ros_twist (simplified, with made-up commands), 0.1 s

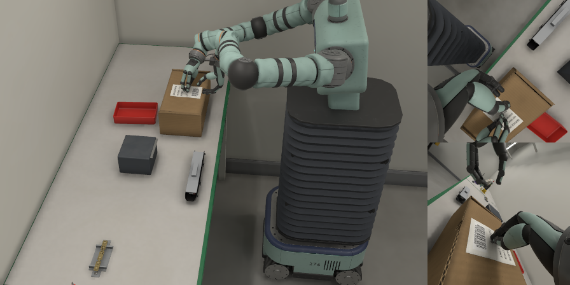R 565 26 112, 16 40 -90, 34 84 43, 0, tips 11 40 102, 18 43 106, 3 43 105. L 495 113 181, 81 -1 -59, 59 -1 81, 20, tips 13 -22 104, 18 -55 105, 3 -55 105. Base. Camera 280 1711 1270, 8 -76 -64, -99 -11 0

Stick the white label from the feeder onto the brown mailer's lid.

right_twist: {linear: {x: -0.060, y: 0.005, z: -0.003}, angular: {x: 0.00, y: 0.00, z: 0.00}}
right_gripper: {position: 0.000}
right_thumb: {thumb_x: 0.000, thumb_y: 0.000, thumb_z: 0.000}
right_index: {index_x: 0.000, index_y: 0.000, index_z: 0.000}
right_middle: {middle_x: 0.000, middle_y: 0.000, middle_z: 0.000}
left_twist: {linear: {x: 0.044, y: 0.201, z: 0.094}, angular: {x: 0.00, y: 0.00, z: 0.00}}
left_gripper: {position: 0.020}
left_thumb: {thumb_x: 0.000, thumb_y: 0.000, thumb_z: 0.000}
left_index: {index_x: 0.000, index_y: 0.000, index_z: 0.000}
left_middle: {middle_x: 0.000, middle_y: 0.000, middle_z: 0.000}
cmd_vel: {linear: {x: 0.000, y: 0.000}, angular: {z: 0.00}}
